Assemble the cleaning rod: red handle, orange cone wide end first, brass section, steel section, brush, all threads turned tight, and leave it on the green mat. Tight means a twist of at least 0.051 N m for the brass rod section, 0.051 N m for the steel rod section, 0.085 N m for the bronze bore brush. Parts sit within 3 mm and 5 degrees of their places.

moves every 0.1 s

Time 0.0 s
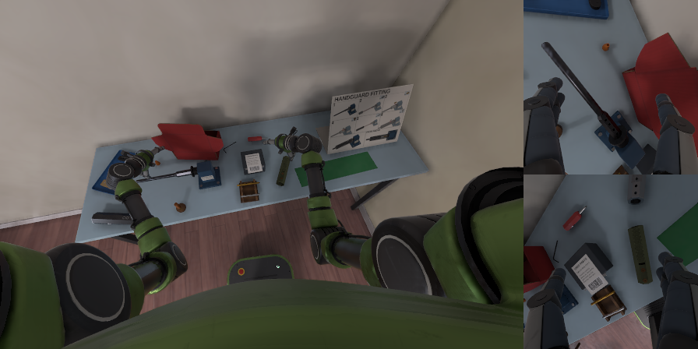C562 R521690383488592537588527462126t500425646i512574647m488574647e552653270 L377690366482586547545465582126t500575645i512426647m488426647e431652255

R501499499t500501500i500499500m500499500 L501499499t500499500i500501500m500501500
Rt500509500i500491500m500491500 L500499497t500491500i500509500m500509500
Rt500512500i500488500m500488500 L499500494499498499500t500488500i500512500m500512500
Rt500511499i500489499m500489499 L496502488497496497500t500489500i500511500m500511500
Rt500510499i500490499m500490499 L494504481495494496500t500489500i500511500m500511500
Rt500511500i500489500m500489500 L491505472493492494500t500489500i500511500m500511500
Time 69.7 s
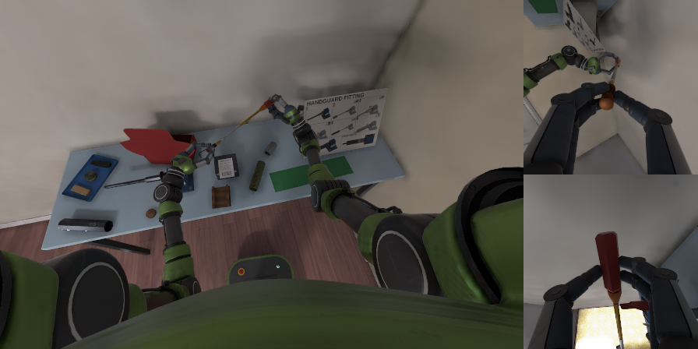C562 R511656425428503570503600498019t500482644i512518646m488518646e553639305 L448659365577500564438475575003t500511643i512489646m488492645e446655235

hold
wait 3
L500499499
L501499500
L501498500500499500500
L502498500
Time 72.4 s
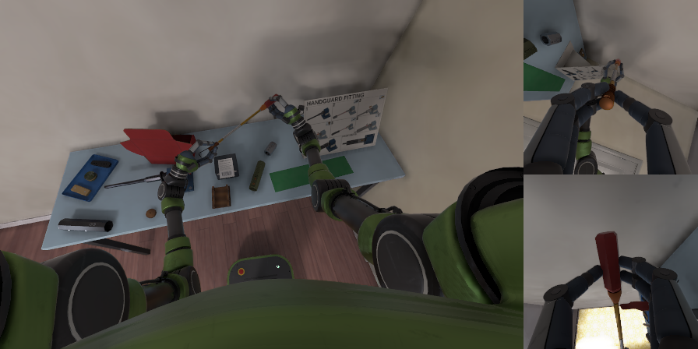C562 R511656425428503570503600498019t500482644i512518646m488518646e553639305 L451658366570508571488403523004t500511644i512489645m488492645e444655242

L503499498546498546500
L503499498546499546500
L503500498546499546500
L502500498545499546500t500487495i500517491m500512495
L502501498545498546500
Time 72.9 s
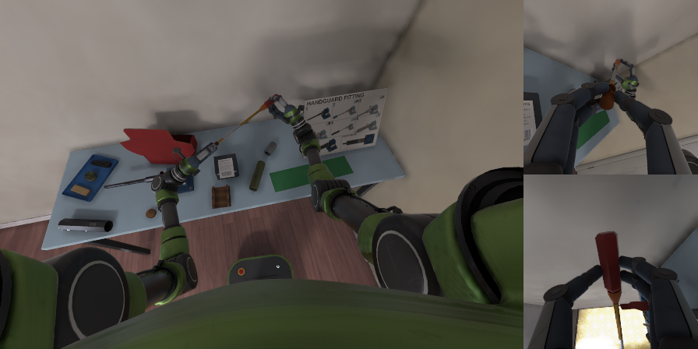C562 R511656425428503570503600498019t500482644i512518646m488518646e553639305 L451658365563504577552424461004t500511644i512489645m488492645e440654250

L502501499545498546500
L502502499545499546500
L502501499545499546500
L502501500545498546500
L501501500545498547500
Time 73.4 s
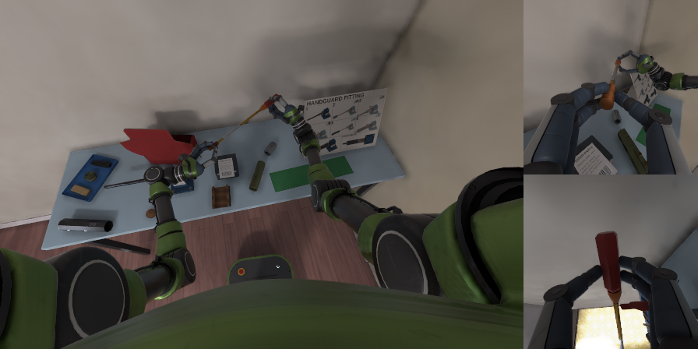C562 R511656425428503570503600498019t500482644i512518646m488518646e553639305 L451659365561495579579499439004t500511644i512489645m488492646e438653253

L501501500545498547500
L500501500545498547500
L500501500545498547500
L500501501545498547500
L500500501545498547500
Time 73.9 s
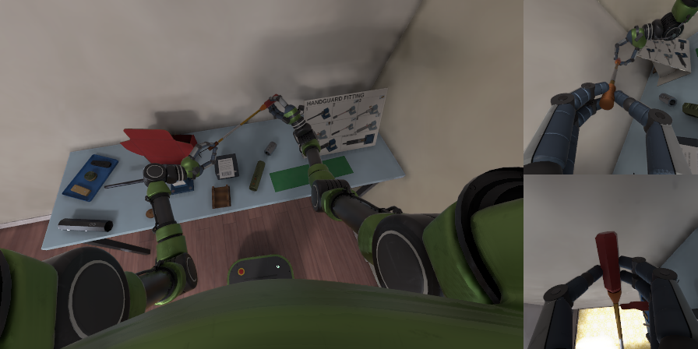C562 R511656425428503570503600498019t500482644i512518646m488518646e553639305 L451660366566486574546585475004t500511644i512489645m488492646e440654250

L500500501545498546500
L500499501545497546500
L500499501545497546500
L500497501546497547500
L500497500546497547500
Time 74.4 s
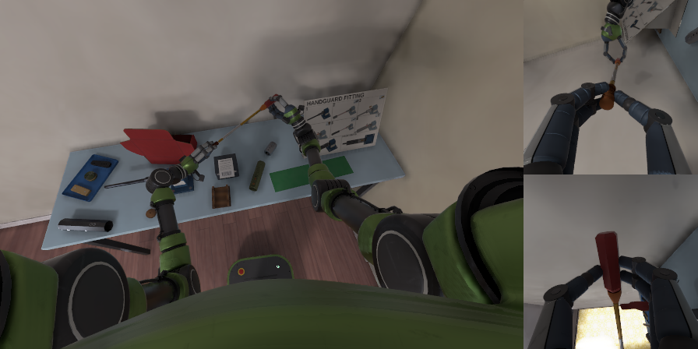C562 R511655425428503570503600499019t500482644i512518646m488518646e553639305 L450659367573486567481590540004t500511644i512489645m488492646e443655242

L500497500545497547500
L501497500545496545500t500489496i500514494m500510496
L501498500540497540500t500496499i500505498m500504499
L500499500532497533500t500501500i500499500m500499500
L500500501513498514500t500502500i500498500m500498500
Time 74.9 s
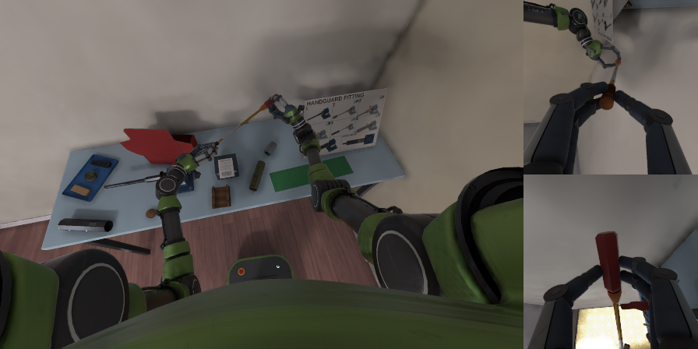C562 R511656425428503570503600498019t500482644i512518646m488518646e553639305 L450659367577494563441531575007t500513644i512487646m488490646e445655236

L500501500494499494500t500503500i500498500m500497500
L501501499476500476500t500504500i500497500m500496500
L501501498465500465500t500512501i500489501m500486501
L500501497458499460500i500488500m500486500
L499502497454499458500t500506501i500493500m500491500
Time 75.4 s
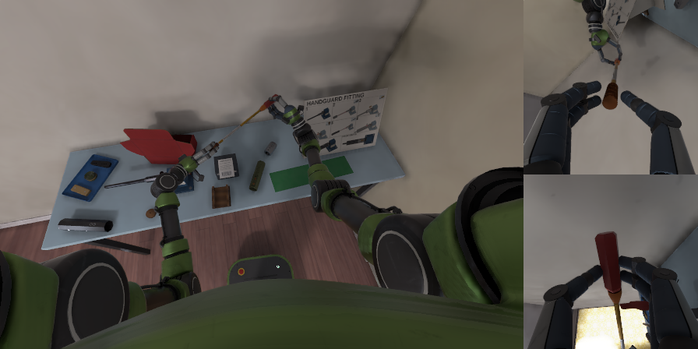C562 R511656425428503569503600499019t500482644i512517646m488518646e553639305 L451659366574490567464577552030t500524645i512477646m488478646e445655238

L499501497453500458500m500497500
L499500497453501457500t500501500
L499500496452502457500
L499500496452503457500
L499500496453504458500
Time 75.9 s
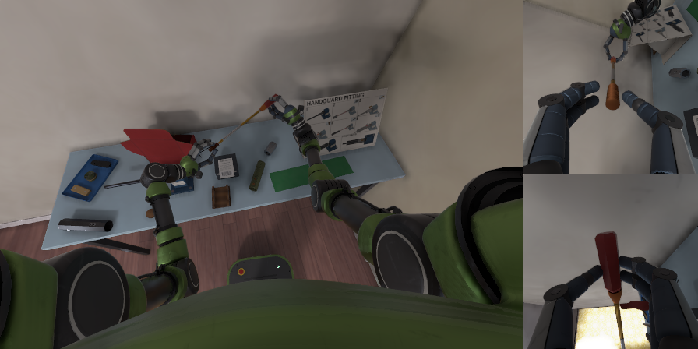C562 R511656425428503570503600499019t500482644i512517646m488518646e553639305 L450660366569493572525596486032t500525645i512476646m488476646e441654247

L499499497453505458500
L499499498454505457500
L500499498455504455500
L500499498455504455500
L500499498456503455500
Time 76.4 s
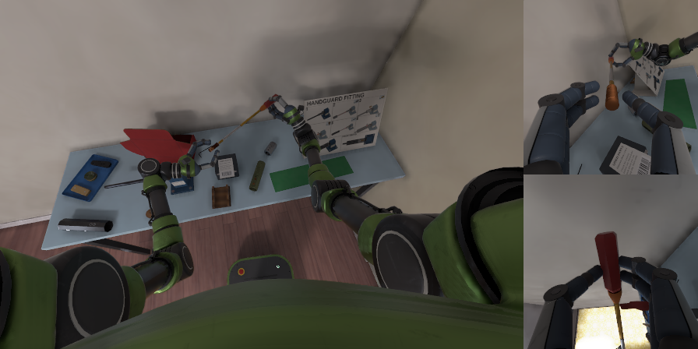C562 R511656425428503570503600499019t500482644i512517646m488518646e553639305 L450660365569496572567542438032t500525645i512476646m488476646e436653257

L500499498456503455500
L501500498456503455500
L501499498456503454500
L500499499456503454500
L500499498456502454500
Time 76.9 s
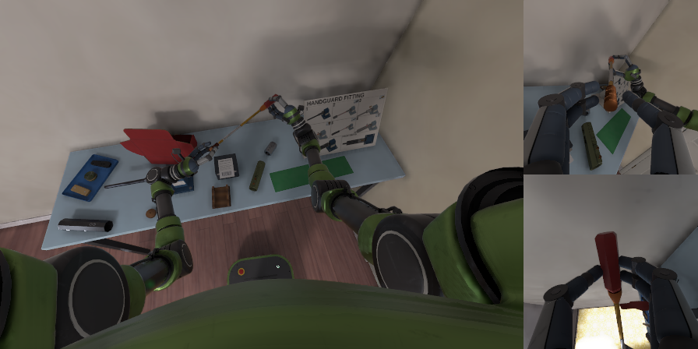C562 R511656424428503570503600499019t500482644i512517646m488518646e553639305 L450660365570497572557443442032t500525645i512476646m488476646e435652259

L500499498456502454500
L501499498456502454500
Rm500473486 L501499498456503454500
L500499498456503454500
L500499498456502454500
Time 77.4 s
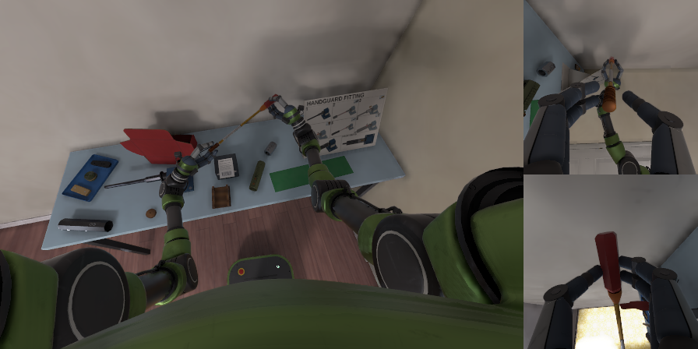C562 R511656425428503569503600499019t500482644i512517646m488518646e553639305 L450660365570497571498400497032t500525645i512476646m488476646e440654250

L500499498456502454500
L500498498456502455500
L500498499456502455500
L500499500456502455500t500499500i500501500m500502500
L500500500460501459500t500496500i500504500m500504500
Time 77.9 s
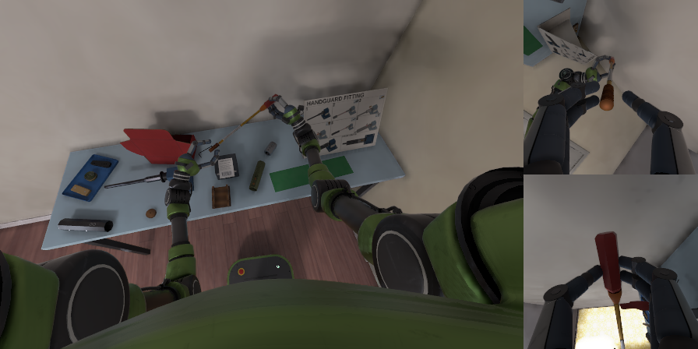C562 R511656425428503569503600499019t500482644i512517646m488518646e553639305 L450660366571497571445434552032t500525645i512476646m488477646e445655236

L500499500467500466500
L499498500478499477500t500499500i500500501m500501500
Lt500494498i500505499m500505499
Lt500499500i500501500m500501500
L500499499499500499500t500492498i500507498m500506498
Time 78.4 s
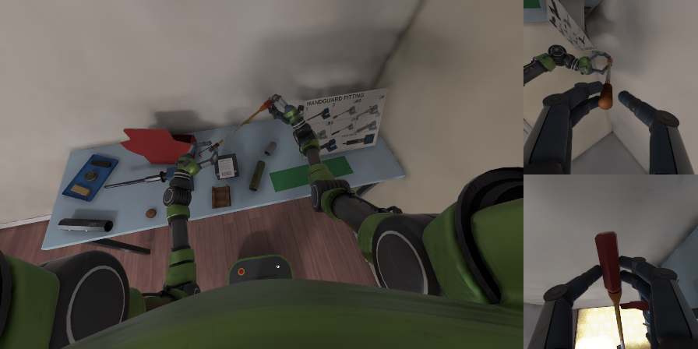C562 R511656425428503569503600499019t500482644i512517646m488518646e553639305 L450659366569496572430474566021t500519644i512481646m488482646e447654232

Lt500501501i500501500m500500501
Li500499501m500498501
hold
L500500498t500497501i500503501m500504501
L500501497i500505500
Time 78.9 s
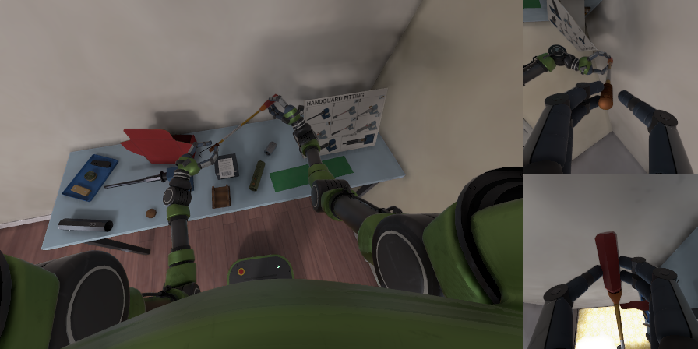C562 R511656425428503570503600499019t500482644i512517646m488518646e553639305 L450659366570496572430474567020t500519645i512482647m488482647e447654231

L500502496t500496500i500505500m500505500
Lt500495500i500506500m500506500
Lt500495500i500505500m500506500
Lt500495500i500506500m500506500
L501499499503500504500t500498499i500502499m500503499
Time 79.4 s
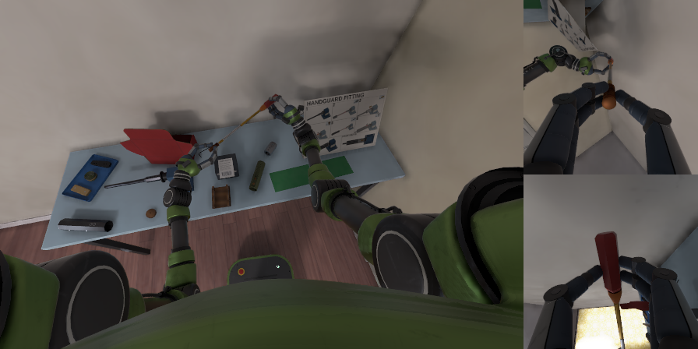C562 R511656425428503570503600499019t500482644i512517646m488518646e553639305 L450660365570496572430474566008t500514646i512489648m488489648e447654231

L502499499512500513500t500490495i500508496m500508496
L503499500523499524500t500483491i500513494m500514493
L502498501535498535500t500480490i500515493m500516492
L501497501543497542500
L500497501547497546500t500482491
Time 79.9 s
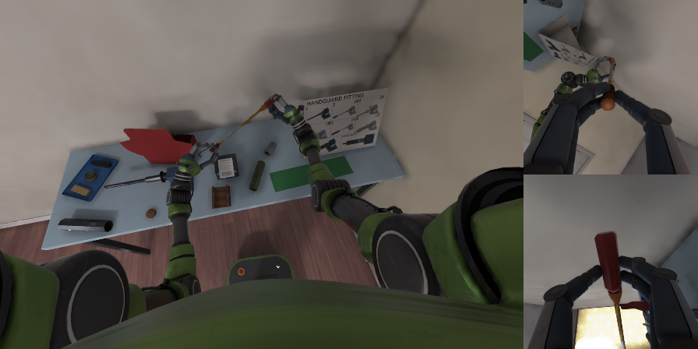C562 R511656425428503570503600499019t500482644i512517646m488518646e553639306 L451660366570497571453423543004t500511644i512490646m488490646e445655236

L501498500549497548500
L501498499549497548500
L502498498549498548500
L502499498548498549500
L502499498548499549500
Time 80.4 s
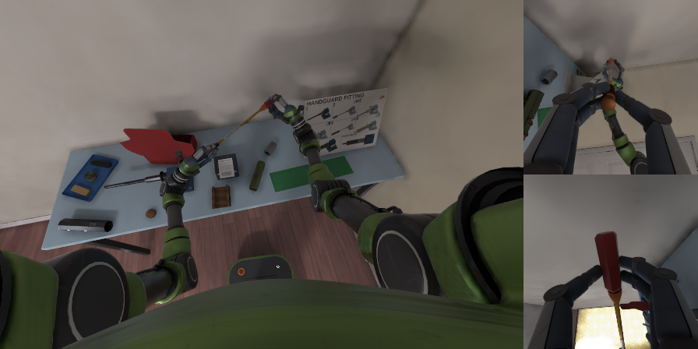C562 R511656425428503570503600499019t500482644i512517646m488518646e553639305 L451660365568496573521405476004t500511644i512490646m488490646e440654250

L502500498547499549500
L502500499547499549500
L502500499547499549500
L501500499547499550500
L501501499547498550500
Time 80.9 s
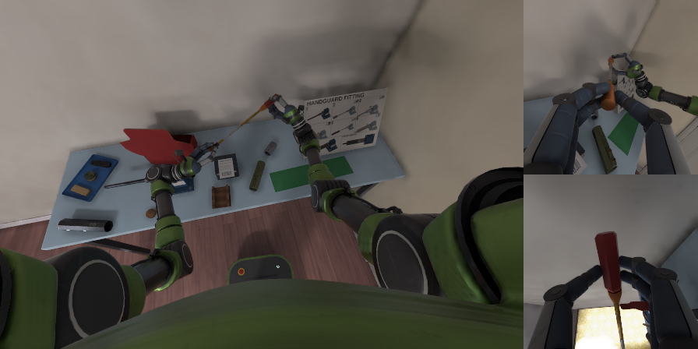C562 R511656425428503570503600499019t500482644i512517646m488518646e553639305 L451660365569495572570476432004t500511644i512490646m488490646e436652258

L501501499548498550500
L501501499548498550500
L501501499547498550500
L501501500547498550500
L500501500547497550500
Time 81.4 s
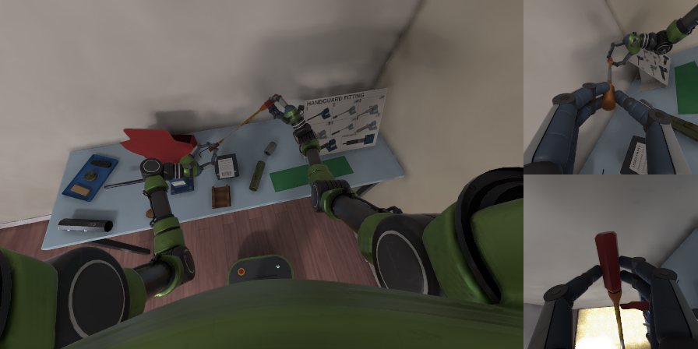C562 R511656425428503570503600499019t500482644i512517646m488518646e553639305 L451660365570495572554570453004t500511644i512490646m488490646e437653255

L500501500547497550500
L500500500547497550500
L500499500548496550500
L499499501548496550500
L499499501548496550500
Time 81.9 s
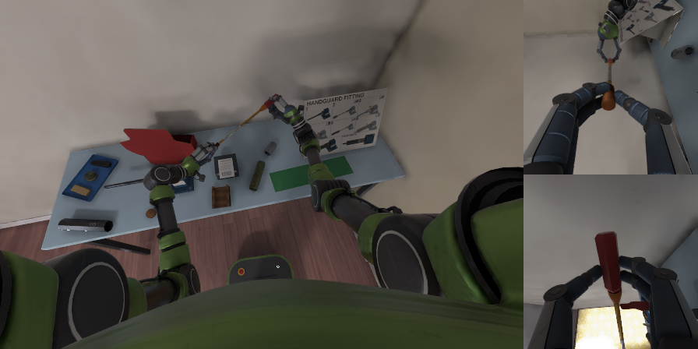C562 R511656425428503570503600499019t500482644i512517646m488518646e553639305 L451661366570495571488597519004t500511644i512490646m488490646e443655243

L499498501548496550500
L500498500547496549500
L500498500545496546500t500488495i500509496m500510496
L500498499540496540500t500497499i500502499m500502499
L499499500529496529500t500501500i500499500m500499500
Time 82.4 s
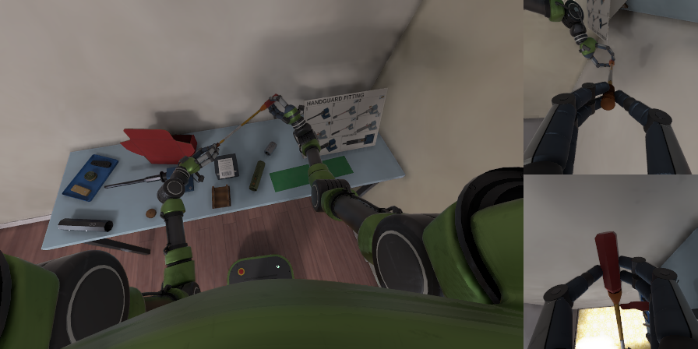C562 R511656425428503570503600499019t500482644i512517646m488518646e553639306 L451660366571496570437541566006t500512645i512489646m488489647e447655232

L499499500508497508500t500502500i500498500m500498500
L500500500487499487500t500503500i500497500m500497500
L500500499470501469500t500505500i500494500m500494500
L499500499459501459500t500512500i500486500m500487500
L497499498453501454500t500510501
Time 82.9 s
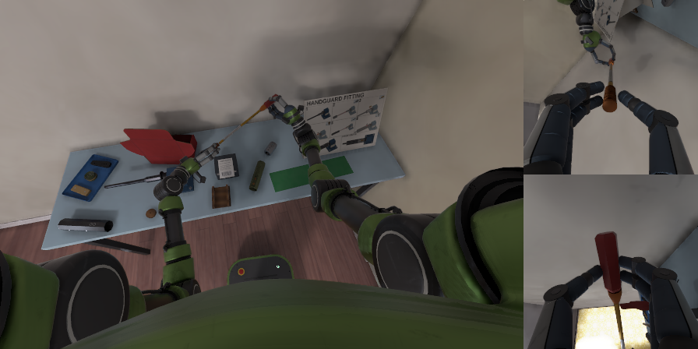C562 R511656425428503569503600499019t500482645i512517646m488518646e553639305 L451660366570495571450567555020t500519645i512483646m488482646e446655234

L497499498451502452500t500506501i500493501m500493500
L498499497451503452500m500498500
L499499497452503452500
L499499497452503452500i500501500
L499499497452504452500
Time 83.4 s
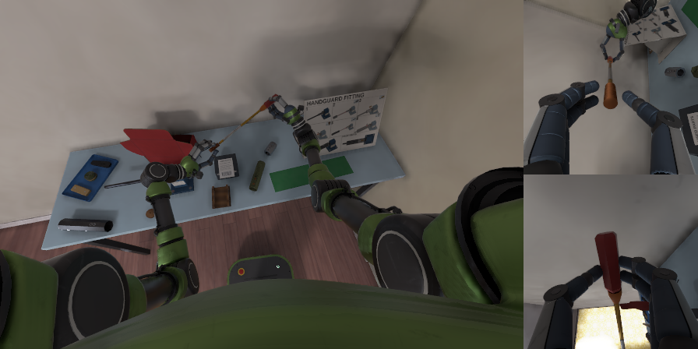C562 R511656425428503570503600499019t500482645i512517646m488518646e553639305 L451661365569496572523596483033t500525646i512476647m488476646e442654246

L499499497452504451500
L499498497453504451500
L499498497453504452500
L500499498453504452500
L500499498453503452500
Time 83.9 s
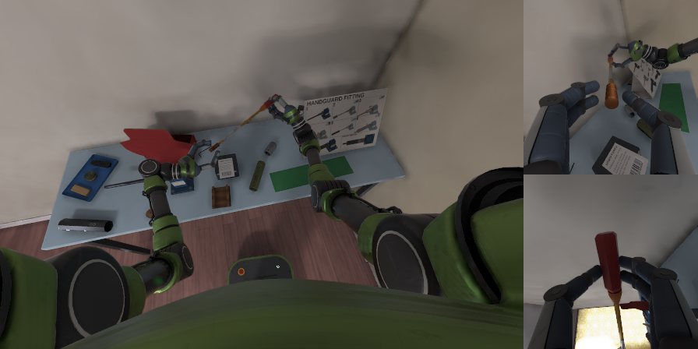C562 R511656425428503570503600499019t500482645i512517646m488518646e553639305 L450660365569496572570526434032t500525646i512476647m488476646e436653257

L500499499453503451500
L500499498453503451500
L500499498453503451500
L500499498452503451500
L501500498452503451500
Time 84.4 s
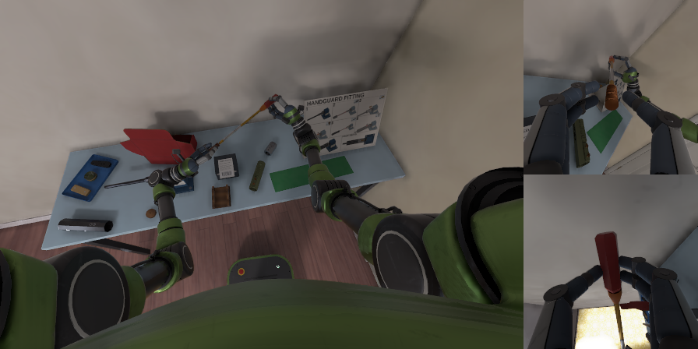C562 R511656424428503570503600499019t500482645i512517646m488518646e553639305 L450660365569497572551431448032t500525646i512476647m488476646e436652257

L501500498453503451500
L501499498453503451500
L500498498453502451500
L500498498453502451500
Rt500527487m500473487 L500498498453502451500
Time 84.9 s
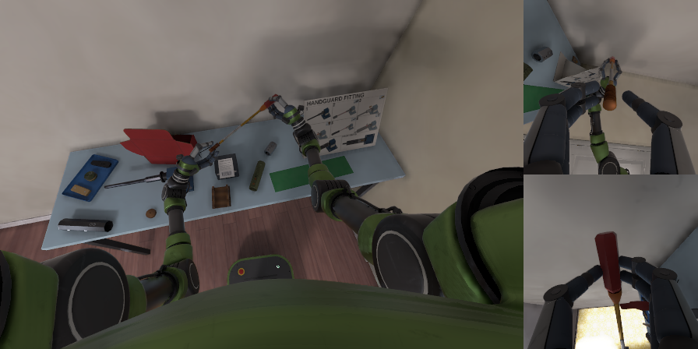C562 R511656425428503569503600499019t500482645i512517646m488518646e553639305 L450660365570497571490401505032t500525646i512476647m488476646e442654246

L500499498453502451500
L500499499453502452500
L500499500455501454500t500495500i500505500m500505500
L500499500461501460500
L500499500468500468500t500499500i500501500m500501500
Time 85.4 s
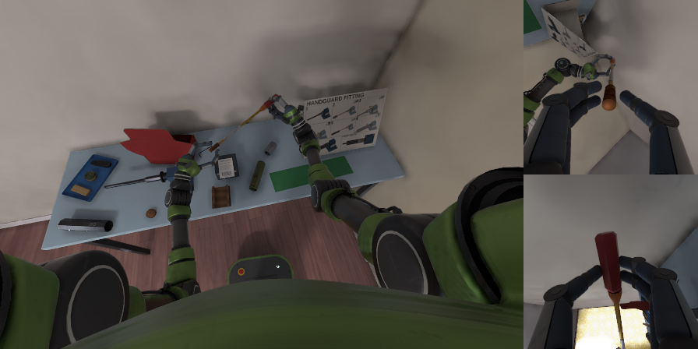C562 R511656425428503569503600499019t500482644i512517646m488518646e553639305 L450660365571497571437453561026t500522646i512479647m488479646e446655233

L499498500480499480500t500493498i500505499m500504499
L498497500491499490500t500499500i500501500m500501500
hold
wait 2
Lt500499500i500501500
L501500498t500495500i500505500m500504500
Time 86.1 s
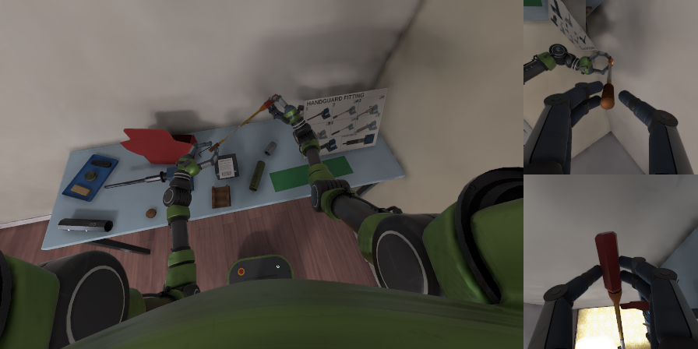C562 R511656425428503570503600499019t500482644i512517646m488518646e553639305 L450660366570496572430476567022t500520646i512481647m488480646e447654231

hold
Lt500495500i500505500m500504500
Lt500495500i500505500m500504500
Lt500495500i500505500m500504500
L501499499501500501500t500495500i500505500m500504500
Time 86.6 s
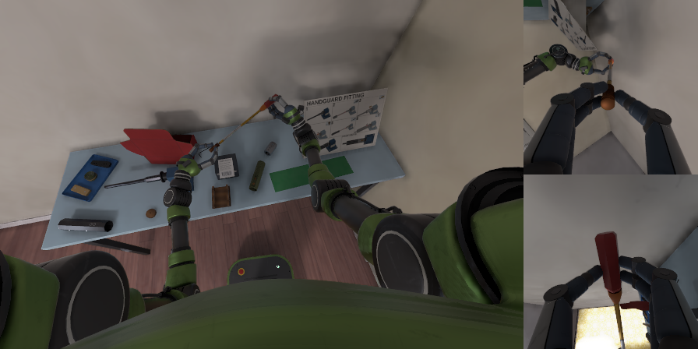C562 R511656425428503570503600499019t500482644i512517646m488518646e553639305 L450660365570496572430476567009t500513646i512488647m488486647e447654231

L502499499509500510500t500500499i500500499m500502500
L503499500520499520500t500492496i500507497m500505498
L502499500532498532500t500485493i500512495m500510496
L501498501541497540500t500480490i500516493m500515494
L500497501546497546500
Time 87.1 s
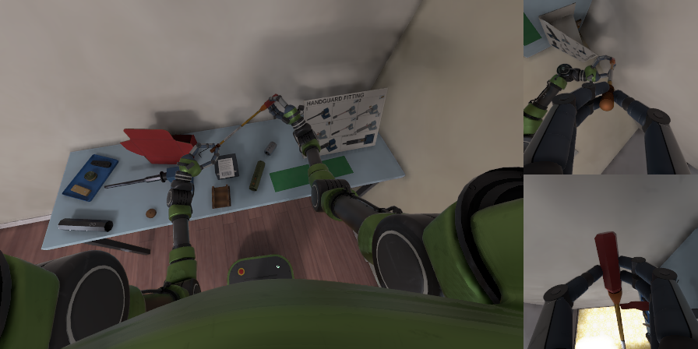C562 R511656425428503570503600499019t500482644i512517646m488518646e553639306 L451660366570497571444436552005t500510645i512489646m488487646e446655235

L500497500548497548500m500515493
L501497499549497548500
L501498499549498548500
L502499498549498549500
L502499498548499549500
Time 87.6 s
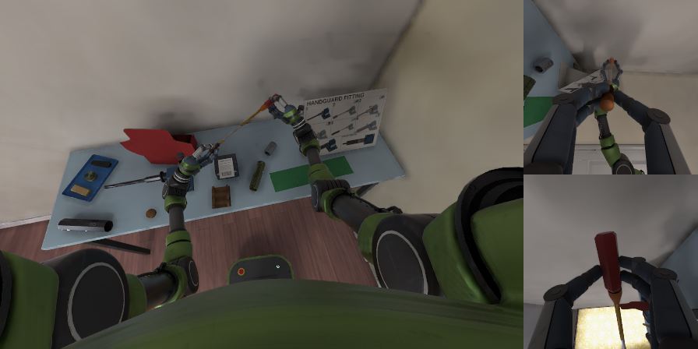C562 R511656425428503570503600499019t500482644i512517646m488518646e553639305 L451660366569496573508401488004t500510644i512490646m488488646e441654249

L502500498548499549500
L502500498548499550500
L502500498548499550500
L502500499548499550500
L501500499547499550500
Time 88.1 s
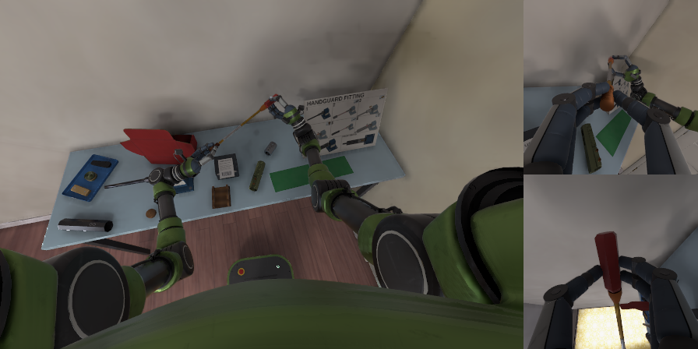C562 R511656425428503570503600499019t500482644i512517646m488518646e553639305 L452660365569495573565460436004t500510644i512490646m488488646e436652258

L501501499547498550500
L501501499547498550500
L501501499547498550500
L501501500547498550500
L500501500548498550500
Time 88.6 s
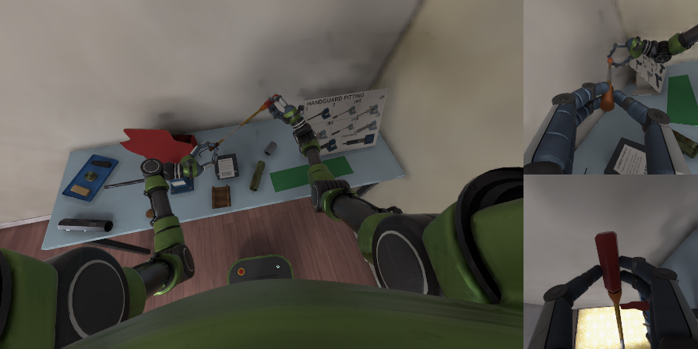C562 R511656425428503570503600499019t500482644i512517646m488518646e553639305 L452660365569495572565548441004t500510644i512490646m488488646e437653255

L500501500548497550500
L500500500548497550500
L500500500547496551500
L500499500548496551500
L499499500548496550500
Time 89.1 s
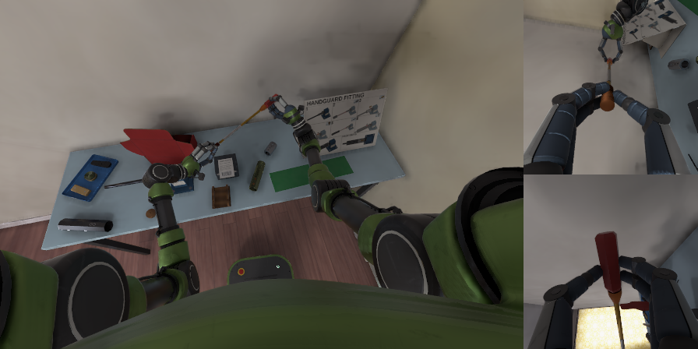C562 R511656425428503570503600499019t500482644i512517646m488518646e553639305 L452661366570495571507600500004t500510644i512490646m488488646e443655243

L499499500548496550500
L499499500547496549500
L500498500546496547500t500486493i500512495m500512495
L500498500541496542500t500495498i500505499m500505499
L499499500534496534500t500501500i500499500m500499500
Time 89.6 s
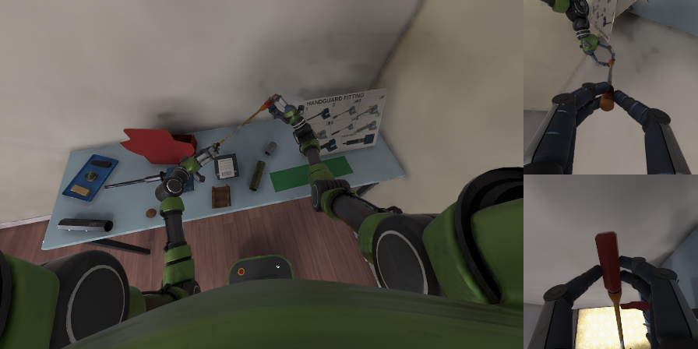C562 R511656425428503570503600499019t500482644i512517646m488518646e553639305 L452660366571496570441551563005t500511644i512490646m488487646e446655232

L499499500515497515500t500502500i500498500m500498500
L499500500493499493500t500502500i500497500m500497500
L500500500474501473500t500503500i500496500m500496500
L499500499461501461500t500512500i500487500m500488500
L498500498454501455500
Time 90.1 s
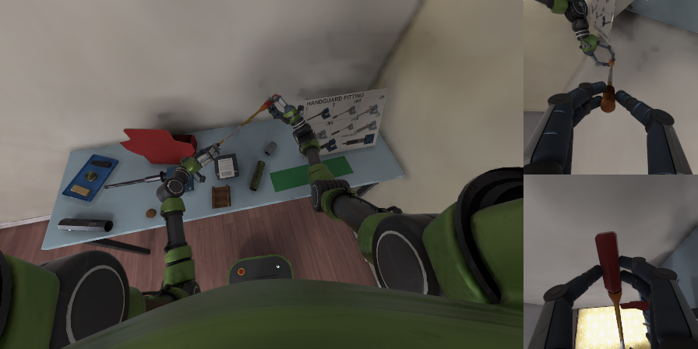C562 R511656425428503569503600499019t500482644i512517646m488518646e553639305 L452661366571495571443556561013t500515645i512486646m488483646e446655233

L497500498452502453500i500492500m500495500
L498499497452502452500t500503501m500499501
L499499497452503452500
L499499497452503452500
L499498497452504452500
